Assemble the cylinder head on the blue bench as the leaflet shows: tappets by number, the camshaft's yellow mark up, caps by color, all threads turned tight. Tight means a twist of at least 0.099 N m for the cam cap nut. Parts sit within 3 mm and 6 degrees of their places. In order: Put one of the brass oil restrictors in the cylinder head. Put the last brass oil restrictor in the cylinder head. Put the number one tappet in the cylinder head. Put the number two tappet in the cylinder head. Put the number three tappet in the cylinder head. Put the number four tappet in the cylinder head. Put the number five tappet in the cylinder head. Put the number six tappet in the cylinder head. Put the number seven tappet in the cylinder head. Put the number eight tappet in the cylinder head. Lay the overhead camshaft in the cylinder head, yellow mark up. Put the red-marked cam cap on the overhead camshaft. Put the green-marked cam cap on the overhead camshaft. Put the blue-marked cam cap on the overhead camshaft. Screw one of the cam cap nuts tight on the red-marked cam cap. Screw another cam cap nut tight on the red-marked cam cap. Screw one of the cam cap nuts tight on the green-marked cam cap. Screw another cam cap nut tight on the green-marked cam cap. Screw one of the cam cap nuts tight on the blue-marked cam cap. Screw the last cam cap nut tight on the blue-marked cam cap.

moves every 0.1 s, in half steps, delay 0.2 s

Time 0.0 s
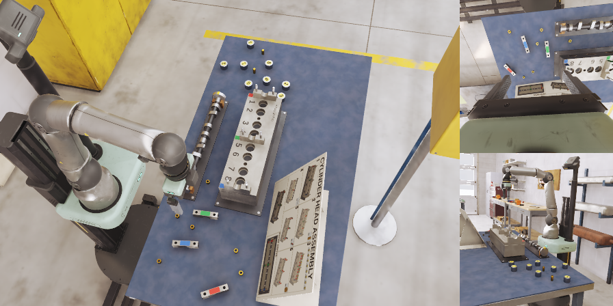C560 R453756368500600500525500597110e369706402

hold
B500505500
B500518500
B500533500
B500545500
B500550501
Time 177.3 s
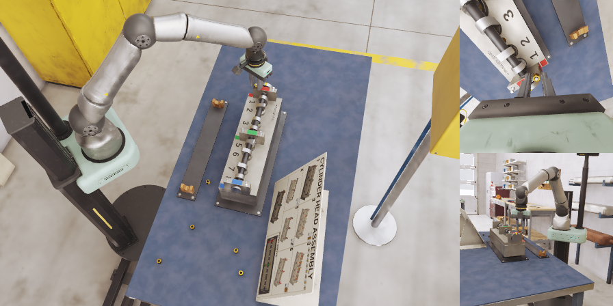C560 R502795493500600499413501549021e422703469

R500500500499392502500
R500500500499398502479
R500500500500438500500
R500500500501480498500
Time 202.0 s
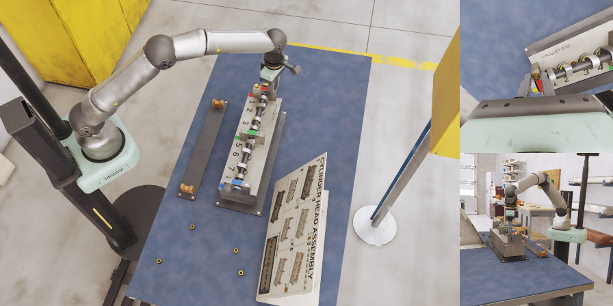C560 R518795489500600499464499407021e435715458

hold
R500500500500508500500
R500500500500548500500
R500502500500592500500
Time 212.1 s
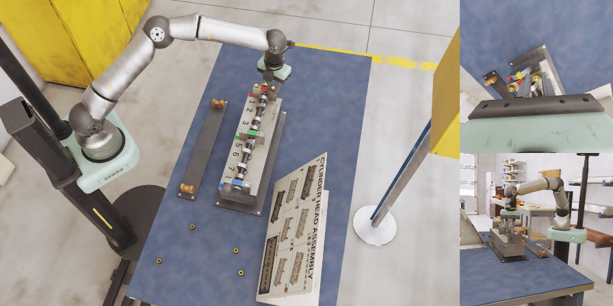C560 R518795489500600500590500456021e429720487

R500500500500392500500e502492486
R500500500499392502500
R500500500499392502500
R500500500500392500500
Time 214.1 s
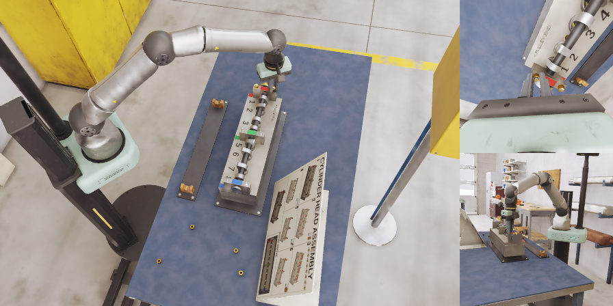C560 R518795488501600500406500466012e433714464

R500500500500546500500e496502518
R500500500500586500500
R500500500500602500500
R500500500500606500500
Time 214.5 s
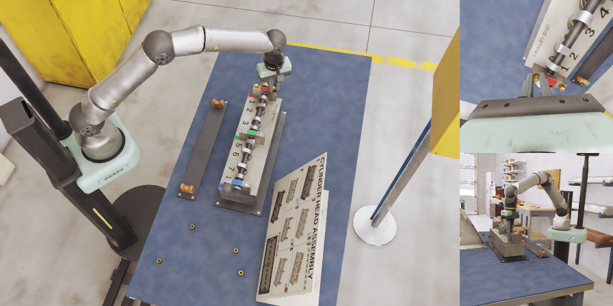C560 R518795488500600500401500490012e433714467

R500500500500606500500
R500500500500604500500
R500500500500606500500
R500500500500606500500
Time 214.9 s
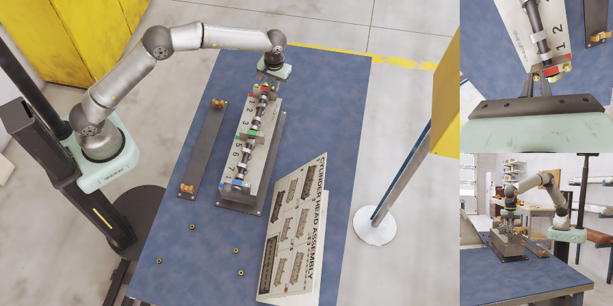C560 R518795488500600500424500565012e431715471

R500500500500606500500
R500500500500606500500
R500500500500606500500
R500500500501604498500
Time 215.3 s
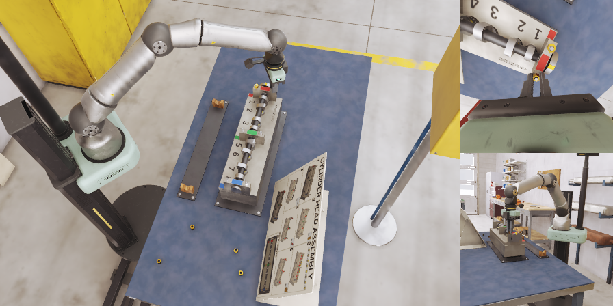C560 R518795488500600500496500600012e431716476

R500500500501604498500
R500500500500606500500
R500500500500606500500e495512529
R500500500500604500500
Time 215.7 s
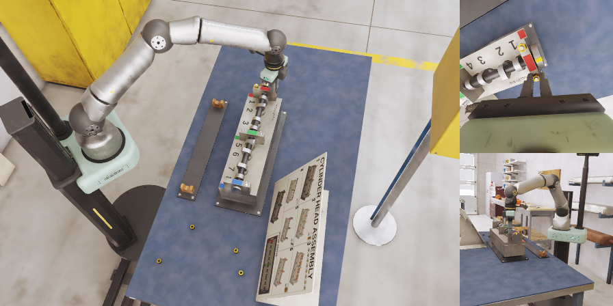C560 R518795488500600500561500579012e430717479

R500500500498604499500
R500500500498606499500
R500500500500606500500
R500500500500602500500
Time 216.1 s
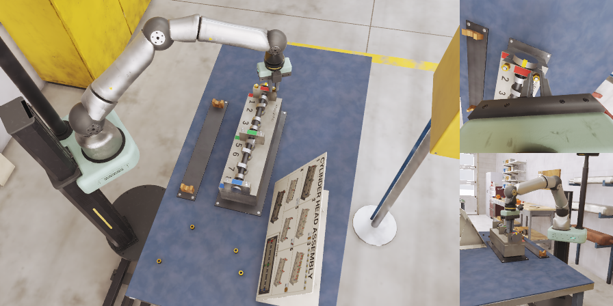C560 R518795488500600500600500499012e429720486

R500500500498590499500
R500500500498574499500
R500500500501562498500
R500500500501552498500
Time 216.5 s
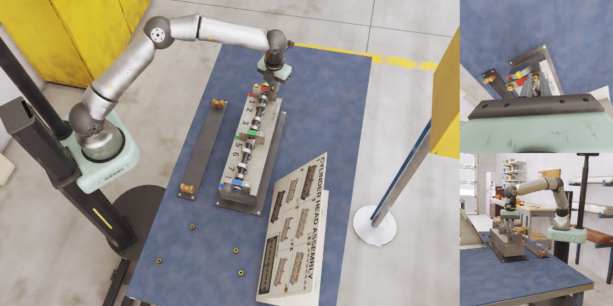C560 R518795488500600500574500433012e428723489

R500500500500544500500
R500500500500534500500
R500500500500520500500
hold
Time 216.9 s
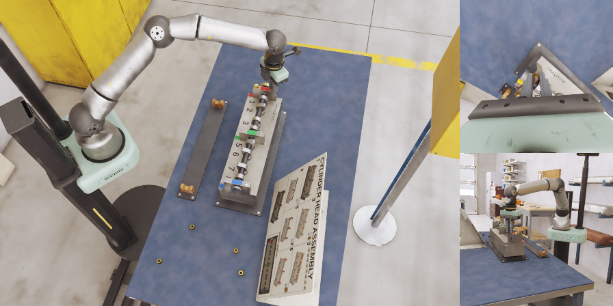C560 R518795489500600500545500411013e428723491

hold
R500500500500502500510
R500500500500500500508
hold
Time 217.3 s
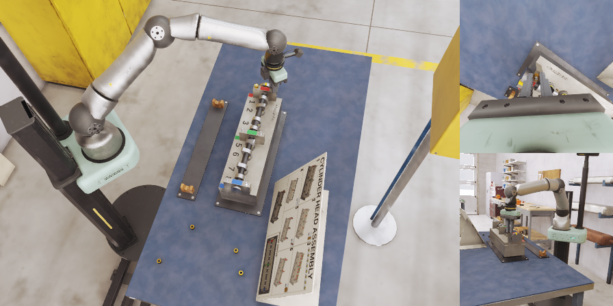C560 R518795488500600500540500408014e428724491

hold
hold
hold
R496482498500498500500
R493464492500492500500
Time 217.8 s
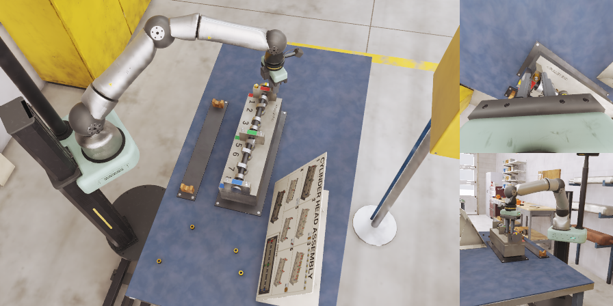C560 R518795489500600500540500409021e428724491

R479466465500470500500
R463482438500450500500e471452486
R450490420500442500500
R444496413500440500510
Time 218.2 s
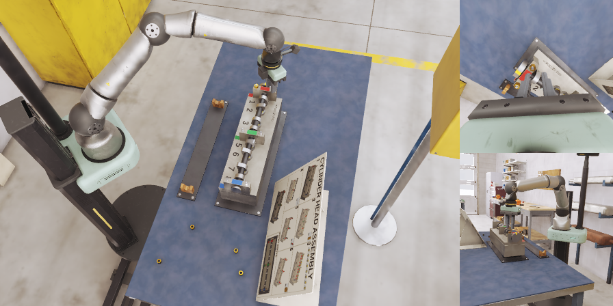C560 R513789481500600500559500419021e424716489

R442498408497438501500
R441498410497438501500
R441498410499440502500
R444500409499440502500
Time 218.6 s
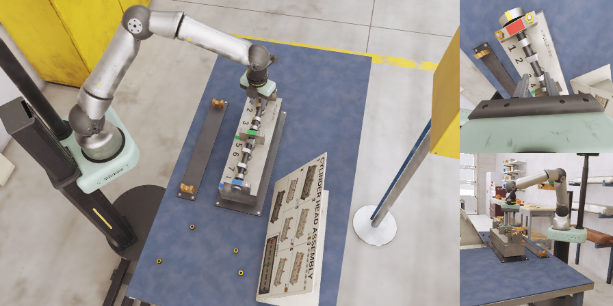C560 R500789461501600500589499455031e416703480

R444500409500440500500
R443498411500438500500
R442498408499438502500
R444498409499440502500
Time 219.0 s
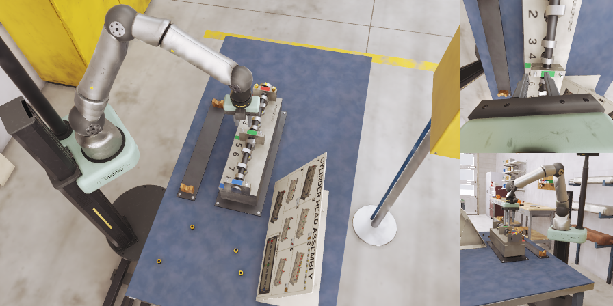C560 R487789441501600500600499500031e409693467

R443498411499440502500
R441498410500440500500
R443500411500438500500
R444502409499438502500
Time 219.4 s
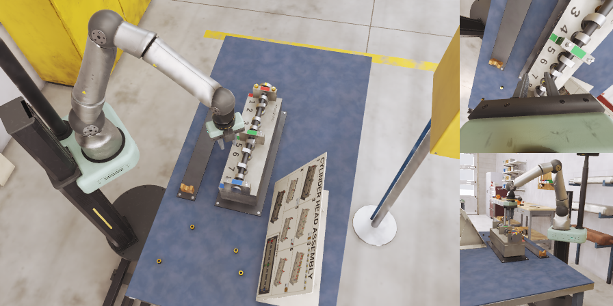C560 R475788421500600500589500545031e402687455

R443506411499436502500
R443512411500430500500
R445520411500424500500
R447530412497422501500
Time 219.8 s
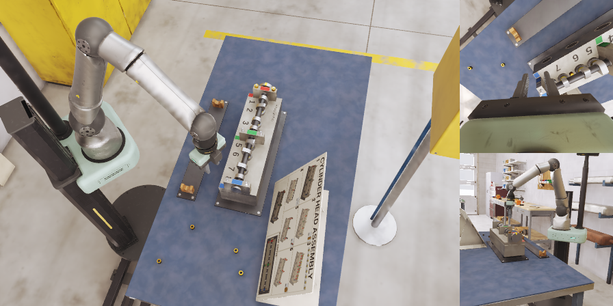C560 R462790401500600500556500583031e398684445

R449544418497426501500
R451556426500434500500
R461572434500460500500
R468584447
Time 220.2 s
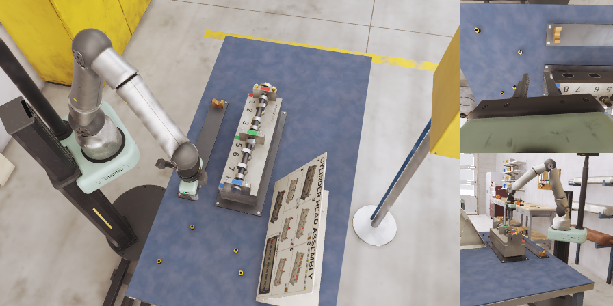C560 R450799382500600500503500600031e400686434

R476590462
R484588474
R492578485
R496562494
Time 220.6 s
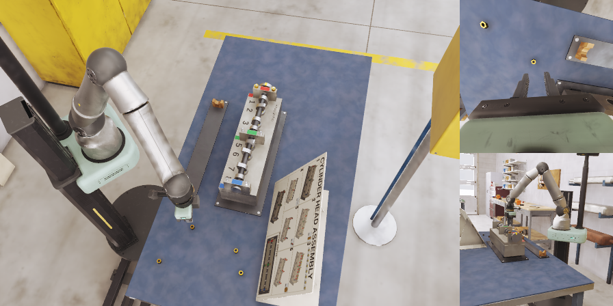C560 R445816374500600500498500600031e408691426

R496542498
R498526499
R500512500
hold
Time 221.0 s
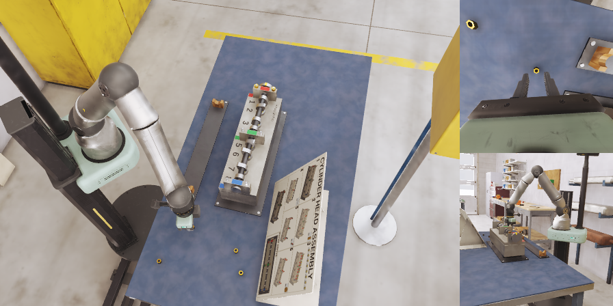C560 R444829372500600500498500600031e415698420

hold
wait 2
R502522501500502500500
R503542499500506500500
R501540498
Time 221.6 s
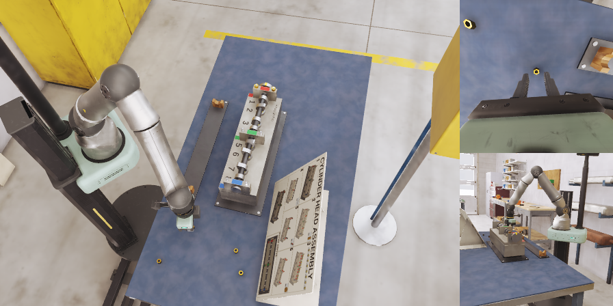C560 R444830372500600499498501600031e416700418

R498524499e516516494
R499512502e509508500
hold
hold
